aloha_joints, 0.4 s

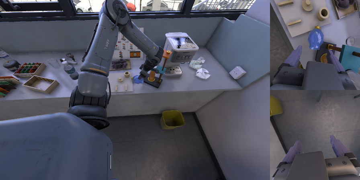R joints 17 0 3 83 -5 -100 3, 530 -256 947, 0 0 -100, 0 -100 0, 94. L joints -29 126 -10 105 -61 5 -100, 323 629 1140, -18 37 -91, 61 77 19, 81. Torso joints 594. Base. Head 81 55. Camera 172 71 1717, 9 57 -82, 99 -16 0
[-0.507, 2.193, -0.171, 1.834, -1.067, 0.095, -1.748, 0.86, 0.298, -0.003, 0.046, 1.451, -0.095, -1.750, 0.050, 1.00, 0.594, 0.000, 0.000, 0.000, 1.409, 0.959]

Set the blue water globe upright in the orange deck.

[-0.742, 2.168, -0.071, 1.731, -0.984, 0.048, -1.732, 0.86, 0.298, -0.004, 0.047, 1.451, -0.095, -1.749, 0.049, 1.00, 0.594, 0.000, 0.000, 0.000, 1.407, 0.959]
